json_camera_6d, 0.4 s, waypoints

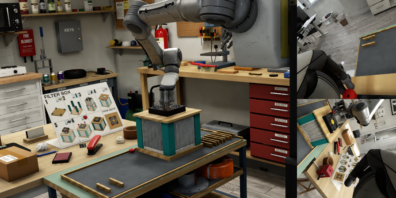R 420 -283 2076, -33 74 58, -77 14 -62, 25, tips 14 22 134, 16 80 135, 7 47 80, -11 43 71. L 80 33 1673, 7 98 21, 26 -22 94, 23, tips 15 -30 134, 26 -68 136, 7 -69 135, -11 -44 71. Base. Camera 617, -7 -98 -21
{"right": {"position": [0.420, -0.283, 2.076], "rotation": [0.547, 0.653, -0.524, -0.768, 0.142, -0.625], "gripper": 0.025, "thumb": [0.014, 0.022, 0.134], "index": [0.016, 0.080, 0.135], "middle": [0.007, 0.047, 0.080], "ring": [-0.011, 0.043, 0.071]}, "left": {"position": [0.080, 0.033, 1.673], "rotation": [-0.964, 0.011, 0.267, 0.258, -0.216, 0.942], "gripper": 0.023, "thumb": [0.015, -0.030, 0.134], "index": [0.026, -0.068, 0.136], "middle": [0.007, -0.069, 0.135], "ring": [-0.011, -0.044, 0.071]}, "base": [0.000, 0.000, 0.000]}

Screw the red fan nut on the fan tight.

{"right": {"position": [0.419, -0.282, 2.076], "rotation": [0.547, 0.652, -0.525, -0.768, 0.142, -0.625], "gripper": 0.025, "thumb": [0.014, 0.022, 0.135], "index": [0.016, 0.079, 0.135], "middle": [0.007, 0.047, 0.080], "ring": [-0.011, 0.044, 0.070]}, "left": {"position": [0.080, 0.033, 1.674], "rotation": [-0.581, -0.134, 0.803, 0.811, -0.178, 0.557], "gripper": 0.005, "thumb": [0.018, -0.052, 0.128], "index": [0.024, -0.058, 0.132], "middle": [0.006, -0.059, 0.132], "ring": [-0.011, -0.044, 0.066]}, "base": [0.000, 0.000, 0.000]}
